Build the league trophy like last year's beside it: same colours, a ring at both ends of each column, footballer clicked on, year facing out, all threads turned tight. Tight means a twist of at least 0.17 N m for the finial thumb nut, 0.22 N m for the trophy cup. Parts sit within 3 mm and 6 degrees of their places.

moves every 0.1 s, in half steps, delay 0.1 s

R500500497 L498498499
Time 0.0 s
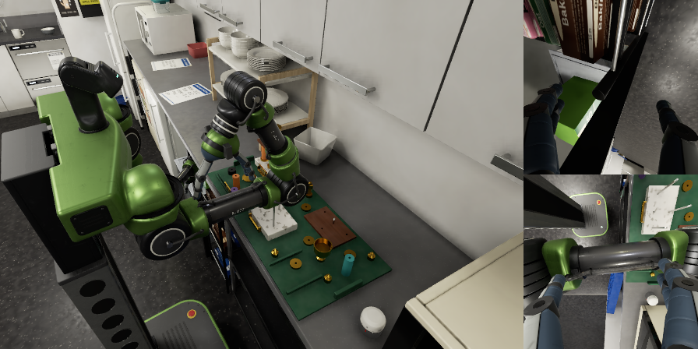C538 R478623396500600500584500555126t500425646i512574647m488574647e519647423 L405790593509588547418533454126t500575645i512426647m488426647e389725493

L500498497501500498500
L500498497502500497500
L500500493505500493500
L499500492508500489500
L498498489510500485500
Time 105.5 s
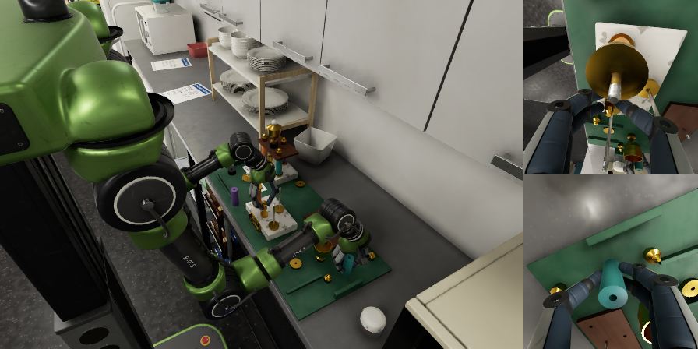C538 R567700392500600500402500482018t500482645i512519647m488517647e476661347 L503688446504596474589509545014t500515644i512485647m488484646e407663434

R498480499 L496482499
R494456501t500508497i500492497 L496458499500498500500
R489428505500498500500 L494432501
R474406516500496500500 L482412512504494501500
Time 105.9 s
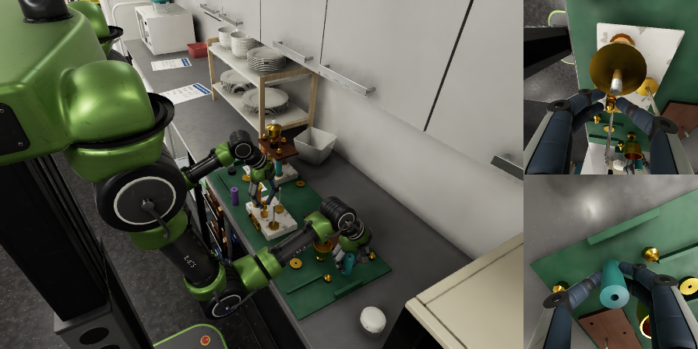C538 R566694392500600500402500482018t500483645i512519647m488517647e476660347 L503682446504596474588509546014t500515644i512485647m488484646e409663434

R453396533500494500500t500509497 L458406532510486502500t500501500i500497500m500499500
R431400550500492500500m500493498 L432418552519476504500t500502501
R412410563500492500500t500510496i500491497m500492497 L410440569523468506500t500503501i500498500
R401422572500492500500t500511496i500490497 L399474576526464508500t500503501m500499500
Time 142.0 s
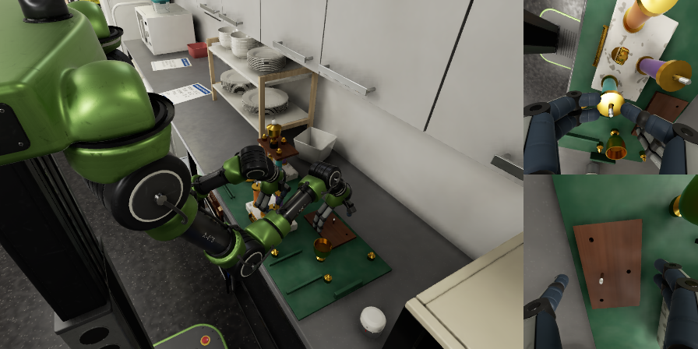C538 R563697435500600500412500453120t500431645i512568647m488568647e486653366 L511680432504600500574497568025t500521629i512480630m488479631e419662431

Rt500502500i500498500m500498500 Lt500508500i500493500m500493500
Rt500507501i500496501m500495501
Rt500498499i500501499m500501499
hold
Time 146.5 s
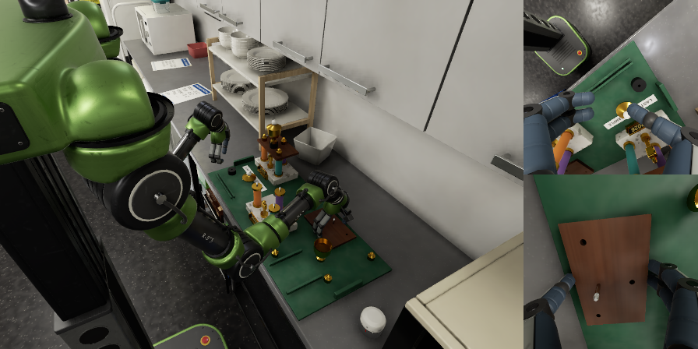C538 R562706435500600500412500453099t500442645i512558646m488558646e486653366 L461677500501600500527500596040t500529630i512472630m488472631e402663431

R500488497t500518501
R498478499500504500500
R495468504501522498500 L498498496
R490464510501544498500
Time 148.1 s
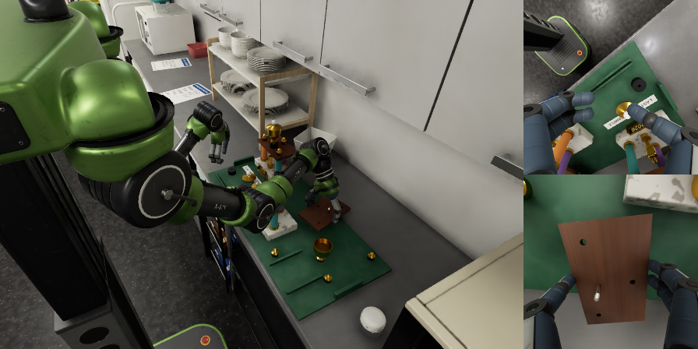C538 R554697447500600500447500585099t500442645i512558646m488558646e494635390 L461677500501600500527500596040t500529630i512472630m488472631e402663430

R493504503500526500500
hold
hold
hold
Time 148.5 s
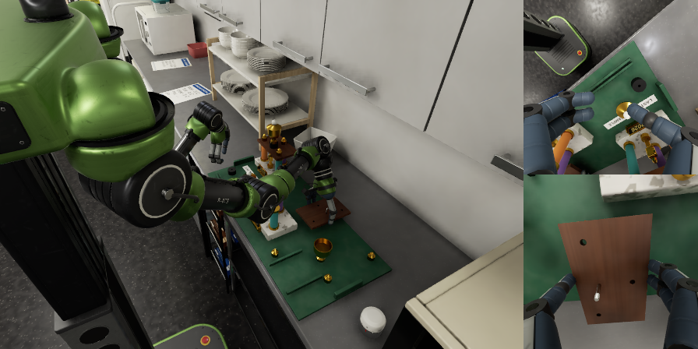C538 R554698447500600500454500589099t500442645i512558646m488558646e496633392 L461677500501600500527500596040t500529630i512472630m488472631e401663430

hold
R500520497501500498500
R502540497502500497500
R501546496
R500536497
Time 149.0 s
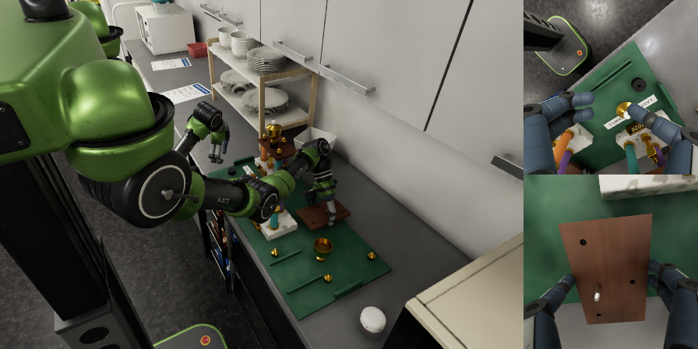C538 R554702447501600501454500589099t500442645i512558646m488558646e496632392 L461677500501600500527500596040t500529630i512472630m488472631e402663430

R500520497
hold
hold
hold
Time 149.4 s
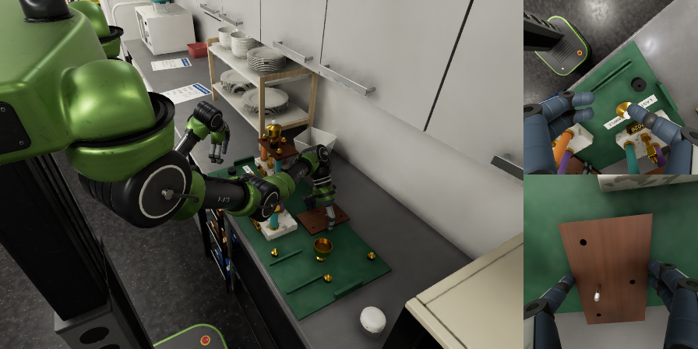C538 R554706447501600501454500589099t500442645i512558646m488558646e496632393 L461677500501600500527500596040t500529630i512472630m488472631e402663430

hold
hold
hold
R498496496
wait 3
Rt500509501i500492501m500493501
Rt500501500i500500501m500500501
Rt500498500i500502500m500502500
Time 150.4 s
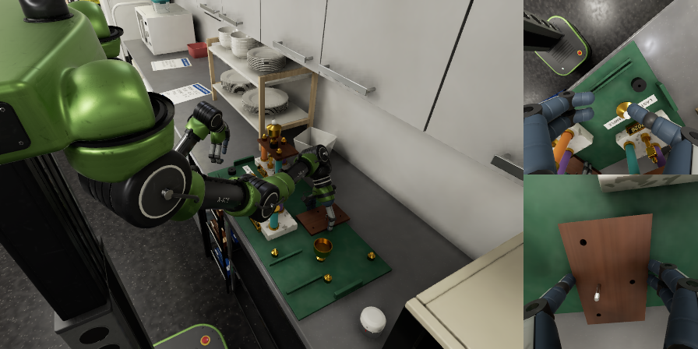C538 R554706447501600501454500589099t500442645i512558646m488558646e496632393 L461677500501600500527500596040t500529630i512472630m488472631e402663430

Rt500497500i500502500m500502500
Rt500496500i500503500m500503500
Rt500496500i500504500m500504500
Ri500503500m500503500
Rm500501500
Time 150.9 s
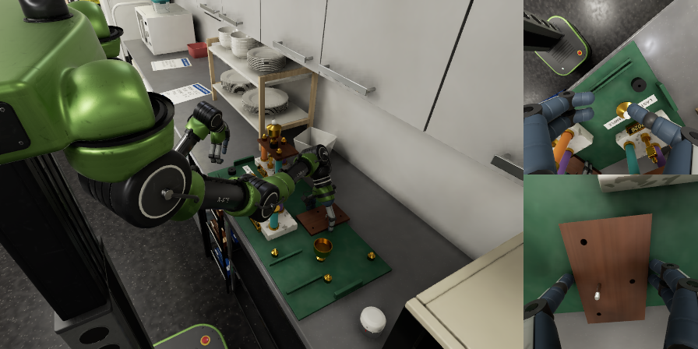C538 R554705447501600501454500589110t500436645i512563646m488563647e496632393 L461677500501600500527500596040t500529630i512472630m488472631e402663430

R499492494 L502494497
R499480494 L507484493500498500500
R498462486500496500500 L524474483499494502500
R492440470500490500500 L549468468499488502500
R484428440500480500500 L578470452499482502500
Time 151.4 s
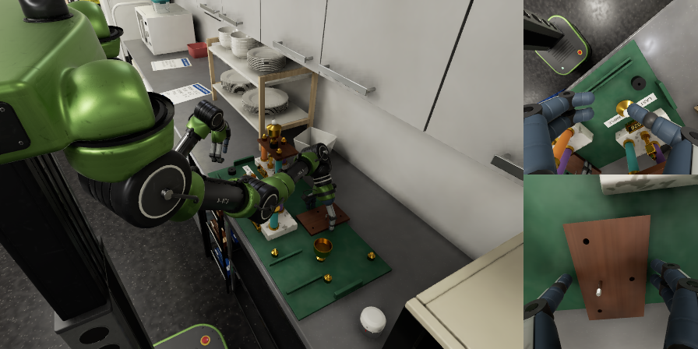C538 R554700446501600501452500588110t500436645i512563646m488563647e495635390 L464674498500600499524501597040t500529630i512472630m488472631e404664433

R476424408500470500500 L600476438497478500500
R471428385500464500500 L614486428497474500500
R467434369499460502500 L620494425497472500500
R466440364497458500500 L622498427499472502500
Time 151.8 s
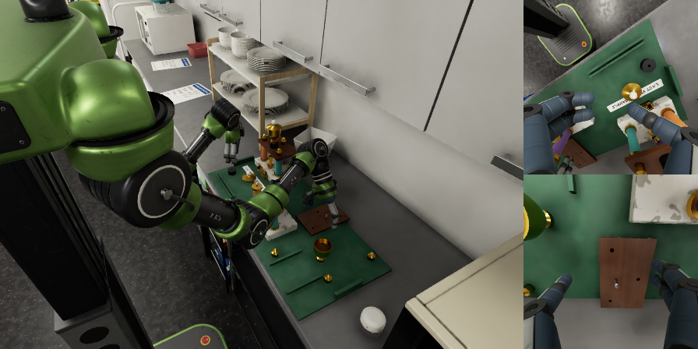C538 R550688430501600502437499577110t500436645i512563646m488563647e486649375 L482671488499600498510502599040t500529630i512472630m488472631e416663439

R464448363497456500500 L623502432501474498500
R465452361497454500500 L626506439502476497500
R464456363497454500500 L628508443503480492500
R464460360497454500500 L628510446504482491500
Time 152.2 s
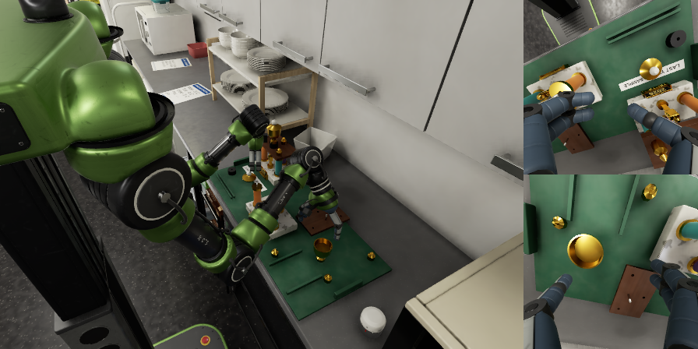C538 R545681410501600502421499561110t500436645i512563646m488563647e476658358 L500672478500600499497501600040t500529630i512472630m488472631e431659440

R464464360498454499500 L628514446504482491500
R464468360498454499500 L625518443502482490500
R464472360497454500500 L623522439501480491500
R462480362497454500500 L620528437499480492500
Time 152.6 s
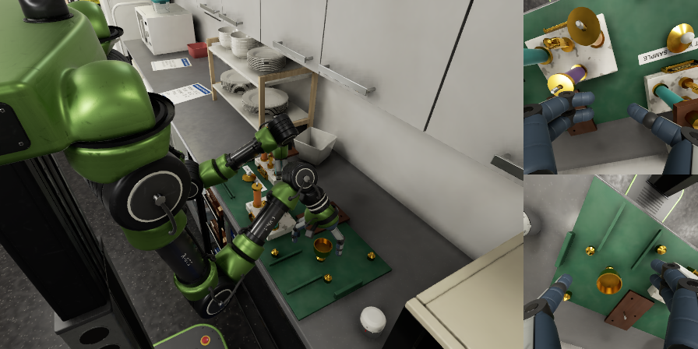C538 R539675384500600501406500535110t500436645i512563646m488563647e464663342 L525675468505600501485499599040t500529630i512472630m488472631e446654439

R463492367497456500500 L616534435497478493500
R469504388498462499500 L611542431495474497500
R477516421498474499500 L605552427496470499500
R485518455498484499500 L589564428495466507500
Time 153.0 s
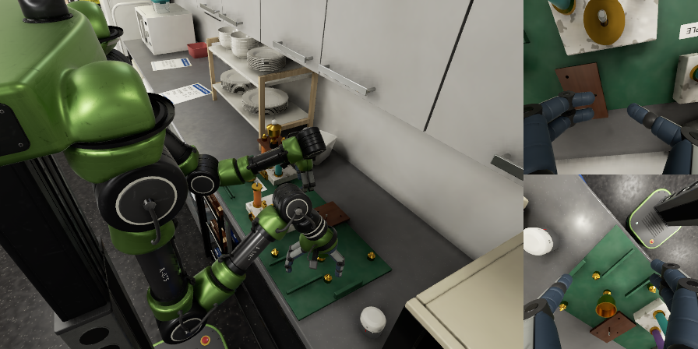C538 R534674364500600501401500513110t500436645i512563646m488563647e450663333 L545682457507600501471501596040t500529630i512472630m488472631e461644436

L565576435496466512500
R496506495 L539574451498470513500
L519564469499480509500
L505544486
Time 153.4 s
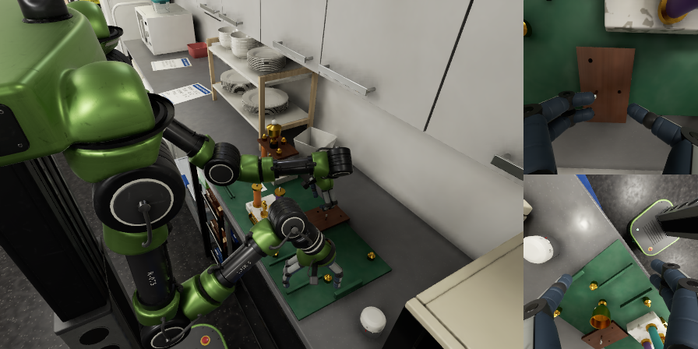C538 R534676362500600500400500510110t500436645i512563646m488563647e447663331 L554694448500600500455500589040t500529630i512472630m488472631e475631432

L499524494
L496508499
hold
hold
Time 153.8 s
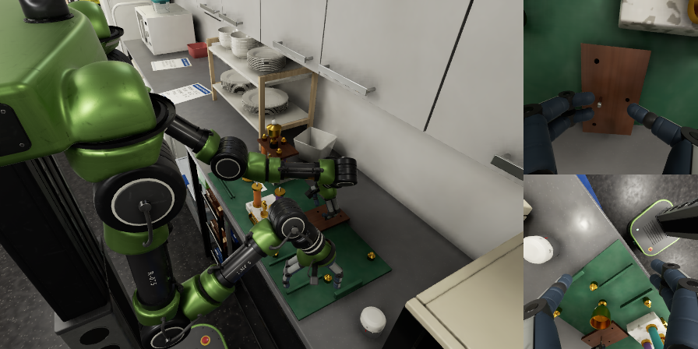C538 R533676362500600500400500510110t500436645i512563646m488563647e447663331 L554697447500600500453500588040t500529630i512472630m488472631e477629432

hold
hold
hold
R496498502 L496498502
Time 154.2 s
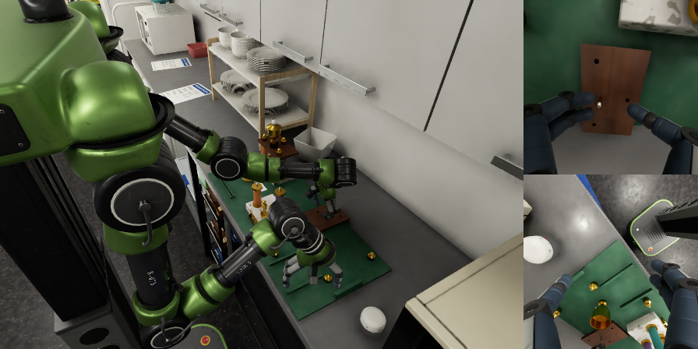C538 R533676362500600500400500510110t500436645i512563646m488563647e447663331 L554698447500600500453500588040t500529630i512472630m488472631e477629432

R495498504
hold
L496498502
hold
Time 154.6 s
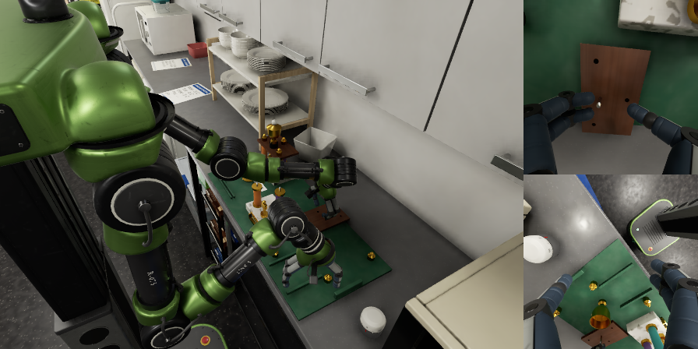C538 R533676362500600500401500510110t500436645i512563646m488563647e447663331 L554698447500600500453500588040t500529630i512472630m488472631e477629432

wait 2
Lt500502502i500498502m500498502
Lt500512510i500488510m500489510
Lt500528516i500472516m500472516
Lt500538514i500465514m500465514
Lt500532507i500470507m500470507
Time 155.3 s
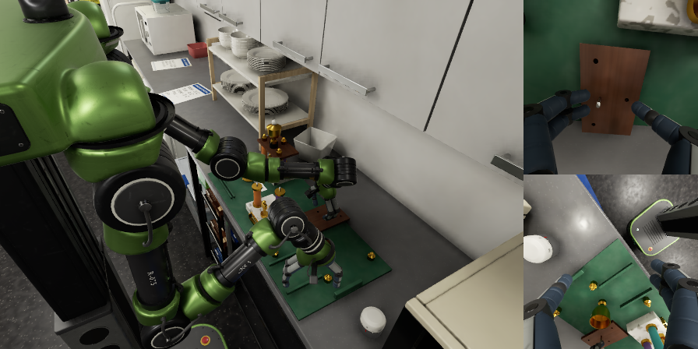C538 R533676362500600500400500510110t500436645i512563646m488563647e447663331 L554698447500600500453500588091t500555645i512447646m488447646e477629432

Lt500519501
Lt500509499i500489499m500490499
hold
hold
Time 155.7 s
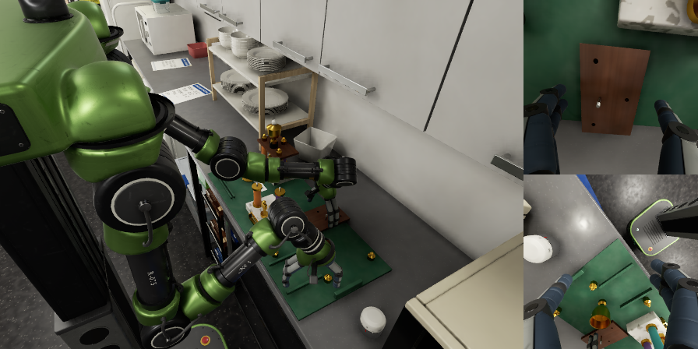C538 R533676362500600500400500510110t500436645i512563646m488563647e447663331 L554698447500600500453500588126t500574646i512428647m488428647e477629432

L494522501t500495500i500505500m500504500
L494542501
L494550501i500505500
L497538500501500498500t500496500i500504500m500504500
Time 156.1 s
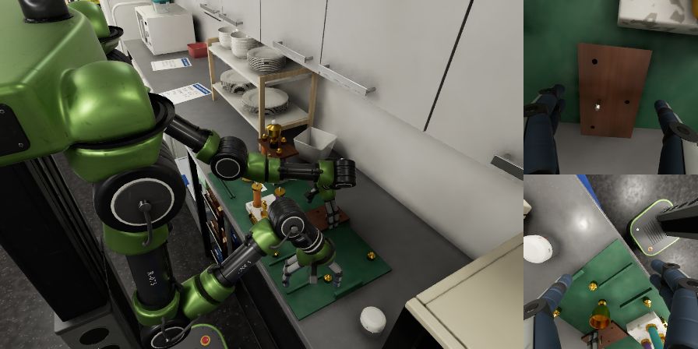C538 R533676362500600500400500510110t500436645i512563646m488563647e447663331 L554702447499600500453500588122t500571646i512431647m488431647e478628432

L497522500t500497501i500503501m500502501
Lt500486503i500511502m500510502
Lt500497500i500502500m500501500
L494500501t500490502i500508502m500508502
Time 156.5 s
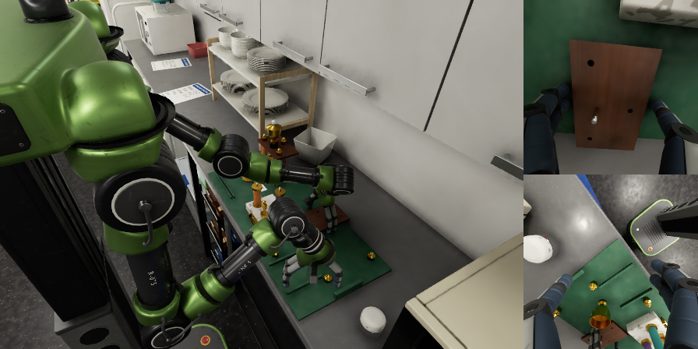C538 R533676362500600500400500510110t500436645i512563646m488563647e447663331 L554705447500600500453500588109t500562648i512437648m488436648e478627432

Lt500483502i500514502m500514502
Lt500486502i500512502m500512502
Lt500492501i500508501m500508501
Lt500496500i500505500m500504500
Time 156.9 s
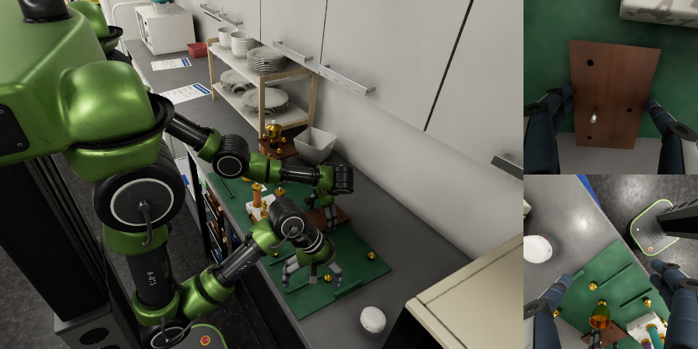C538 R533676362500600500400500510110t500436645i512563646m488563647e447663331 L554705447500600500453500588100t500558648i512441648m488440648e478627432

Lt500492500i500509500m500508500
L494496501t500491501i500509501
L494484501t500488500i500511501m500510501
L496458502500502500500i500511501m500510501
L497426500500506500500t500488500
L490398500500514500500t500487501i500512501m500511501
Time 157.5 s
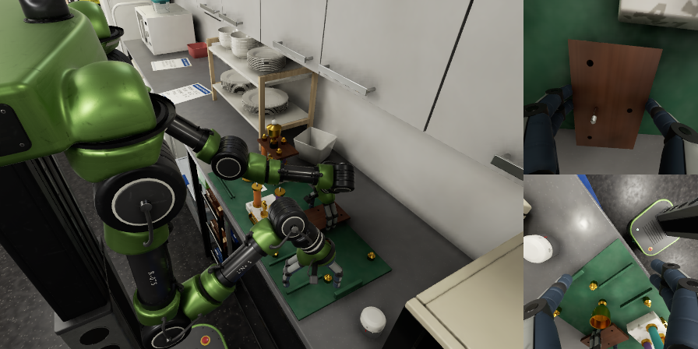C538 R533676362500600500400500510110t500436645i512563646m488563647e447663331 L554700447500600500454500589099t500557647i512441648m488441648e476630432

L480376501500526500500t500487501
L466368503500540500500
L448368505500556500500
L427378507500572500500
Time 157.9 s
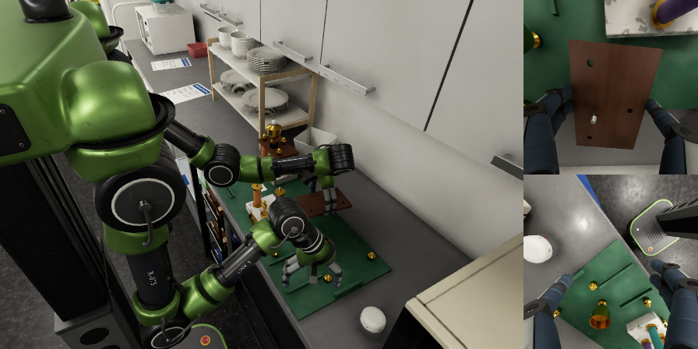C538 R533676362500600500400500510110t500436645i512563646m488563647e447663331 L549677447501600500478500598099t500557647i512441648m488441648e469638432

L405392510502584501500
L387408511502592501500
L376424513502596501500
L372440516500600500500
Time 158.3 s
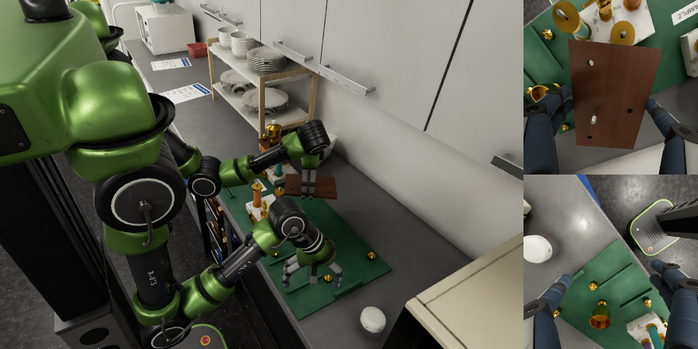C538 R533676362500600500400500510110t500436645i512563646m488563647e447663331 L534663449500600500523500597099t500557647i512441648m488441648e454649432

L374456517500602500500
L385478515501602498500
L399500512501598498500
L424520508501582498500
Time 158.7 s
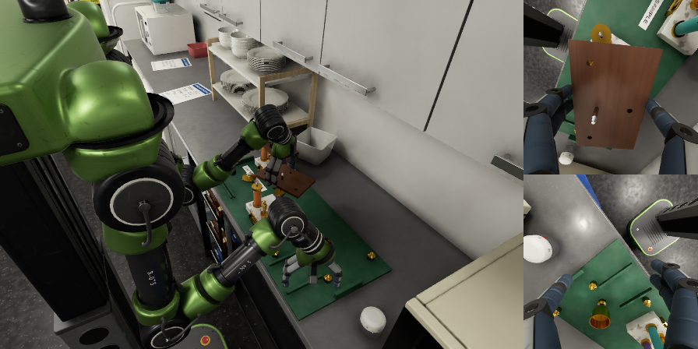C538 R533676362500600500400500510110t500436645i512563646m488563647e448663331 L513659451501600500577500563099t500557647i512441648m488441648e435658435

L453532504500556500500
L477532501500532500500
hold
hold
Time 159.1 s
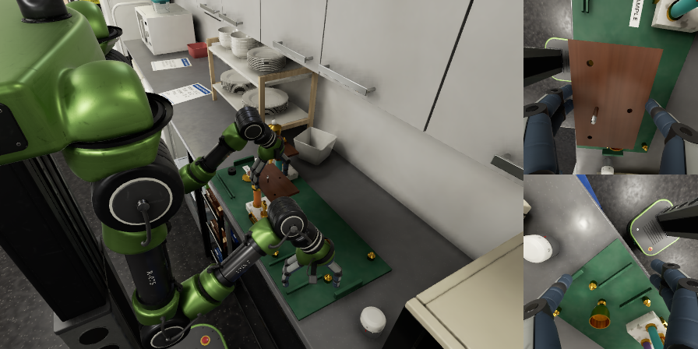C538 R533676362500600500400500510110t500436645i512563646m488563647e448663331 L508664452501600500588500547099t500557647i512441648m488441648e425661435

hold
hold
hold
L497518500497500500500
L499538502
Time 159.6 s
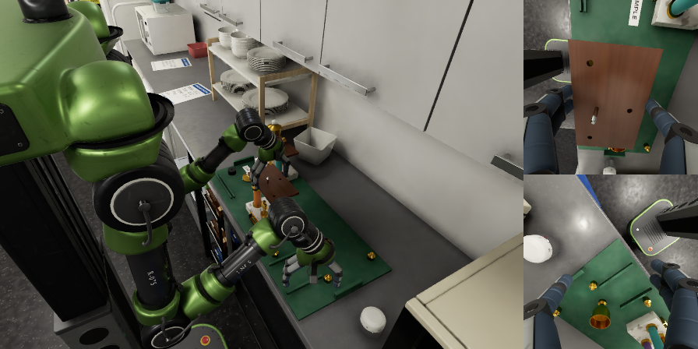C538 R533676362500600500400500510110t500436645i512563646m488563647e448663331 L509664452501600499588500547099t500557647i512441648m488441648e425661435

L499544502494500501500
L499534502
L497526500
L497524500
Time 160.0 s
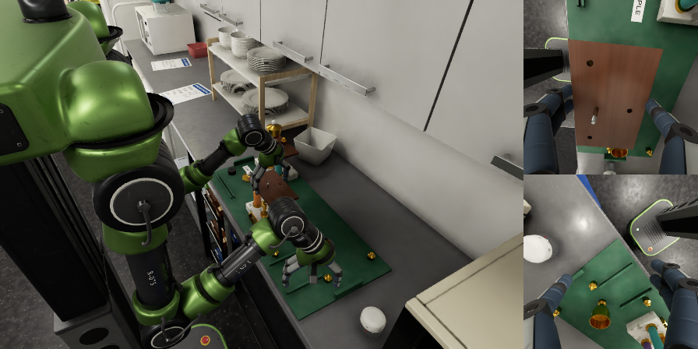C538 R533676362500600500400500510110t500436645i512563646m488563647e448663331 L509671452500600497588502547099t500557647i512441648m488441648e421662435

L497524500
L497522500
hold
hold
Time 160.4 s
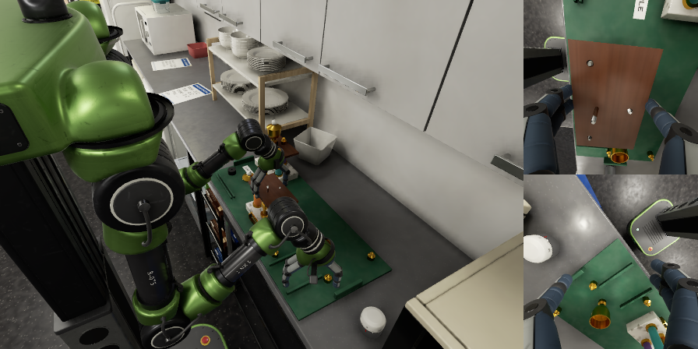C538 R533676362500600500400500510110t500436645i512563646m488563647e448663331 L509675452500600497588501547099t500557647i512441648m488441648e419662435

L498500499
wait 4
L498500499
hold
hold
hold
Lt500493501i500506501m500505501
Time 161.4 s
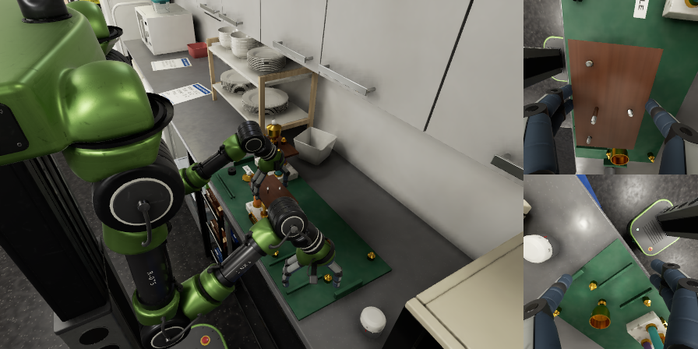C538 R533676362500600500400500510110t500436645i512563646m488563647e448663331 L509675452500600497588501547104t500560647i512439648m488439648e419662435

Lt500499500i500500501m500500501
Lt500502500i500498500m500498500
Lt500503500i500498500m500498500
Li500498500m500498500
Li500499500
R502496501 L497494498t500503500i500499500
R507488505500502500500 L497482498t500504499i500498499m500499499
R516482499500510500500 L504466488501498498500m500499499
R520480485500518500500 L517452468502492501500t500503499i500498499m500498499
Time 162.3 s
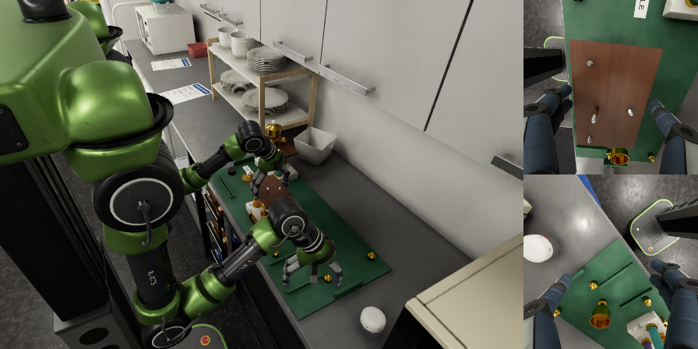C538 R534675363500600500401500511110t500436645i512563646m488563647e450663332 L509674452500600497588501547109t500563646i512437647m488437648e420662435

R511482459500526500500 L537454440502486501500
R488490430500530500500 L555468411502478501500
R462496410500532500500 L566488392502472501500
R441502400500530500500 L568502382501470498500
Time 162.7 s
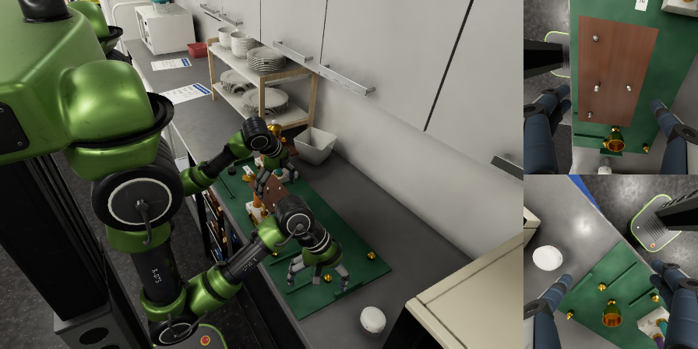C538 R534673354500600500404500527110t500436645i512563646m488563647e448663333 L517668440500600498582501557112t500565646i512436647m488436647e431660432

R428506404500526500500 L570512378501468498500
R423510412500522500500 L569520380501470498500
R432514430500516500500 L570526383500470500500
R448516452499512502500 L570532386500470500500
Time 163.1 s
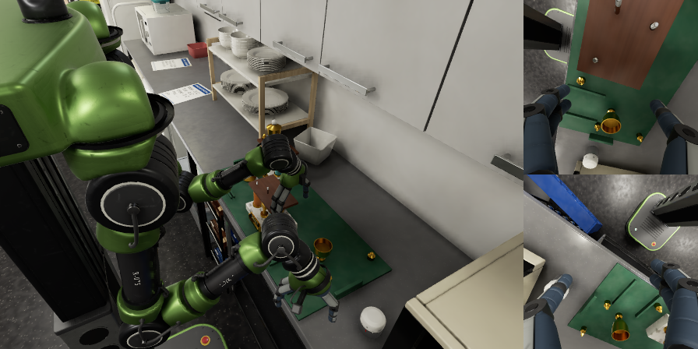C538 R524674340500600501408500539110t500436645i512563646m488563647e432660331 L528670422500600499573501569112t500565646i512436647m488436647e442655424

R468514473 L570536386500470500500
R482508487497504500500 L570540386503470500500
L569544387501470498500
L565552389501472498500
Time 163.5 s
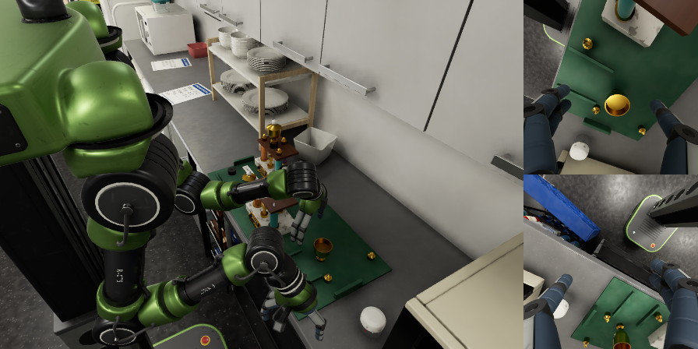C538 R519677335500600500410500543110t500436645i512563646m488563647e426659331 L540676403500600500559500580112t500565646i512436647m488436647e454647414

L556564402500474500500
R497498500 L543580420500480500500
L528582449500486500500
L514570473498492499500
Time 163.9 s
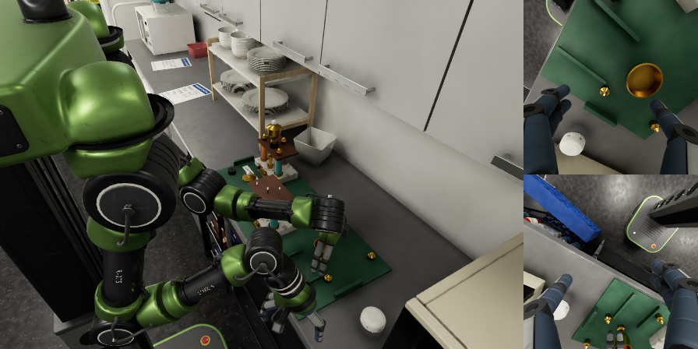C538 R519677334500600500410500543110t500436645i512563646m488563647e426659331 L550688387499600501547500588112t500565646i512436647m488436647e464637406

L503548492
L498524499
hold
hold
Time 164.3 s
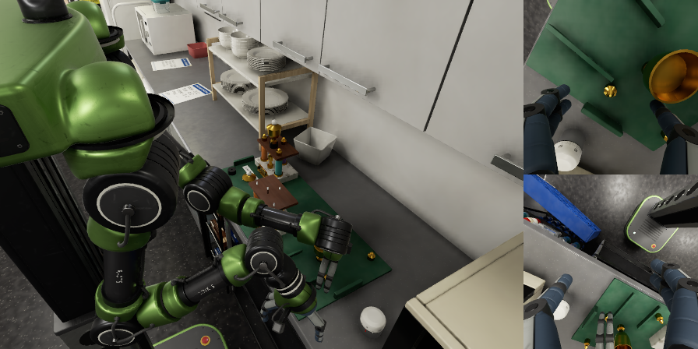C538 R519677335500600500410500543110t500436645i512563646m488563647e426659331 L551696384499600500545500589112t500565646i512436647m488436647e465636405

hold
hold
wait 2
L497498505
hold
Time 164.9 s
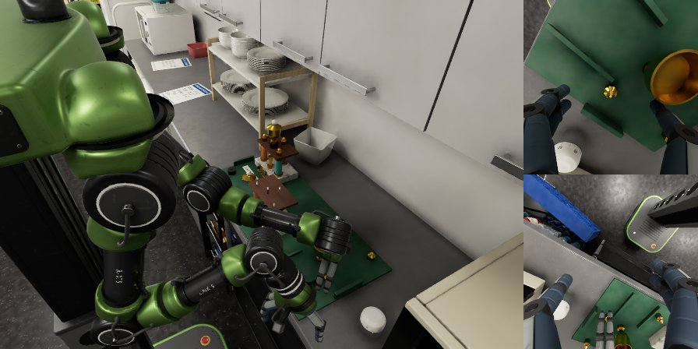C538 R519677335500600500410500543110t500436645i512563646m488563647e426659331 L551696384499600500545500589112t500565646i512436647m488436647e465636405

hold
hold
hold
Lt500492500i500508500m500507500
Lt500488500i500512500m500511500
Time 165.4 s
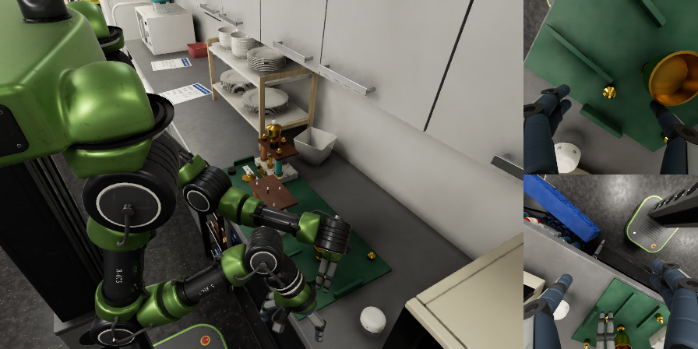C538 R519677335500600500410500543110t500436645i512563646m488563647e426659331 L551696385499600500545500589105t500562646i512439647m488439647e465636405

Lt500488500i500512500m500511500
Lt500489500i500512500m500511500
Lt500488500i500512500m500511500
Lt500488500i500512500m500511500
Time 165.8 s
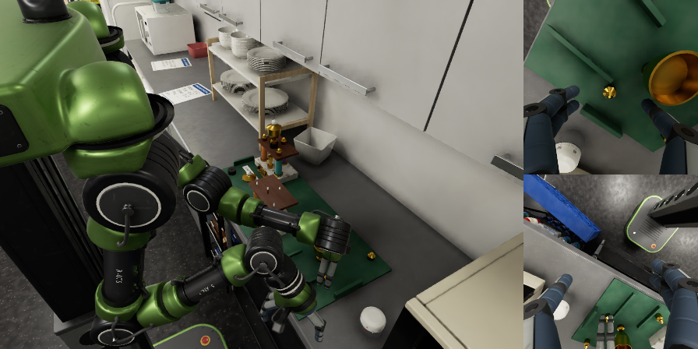C538 R519677335500600500410500543110t500436645i512563646m488563647e426659331 L551696385499600500545500589076t500547646i512454647m488453647e465636405

Lt500488500i500512500m500511500
Lt500488500i500512500m500511500
Lt500488500i500512500m500512500
Lt500488500i500512500m500512500
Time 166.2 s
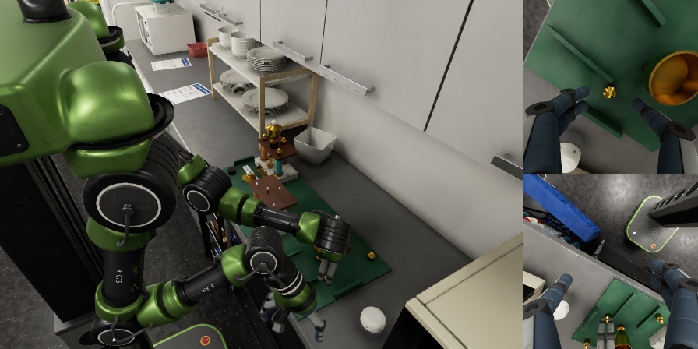C538 R519677335500600500410500543110t500436645i512563646m488563647e426659331 L551696385499600500545500589049t500533646i512468647m488466647e465636405

Lt500489500i500511500m500512500
Lt500494500i500505500m500506500
Lt500496500i500504500m500506500
Lt500497499i500503499m500503499
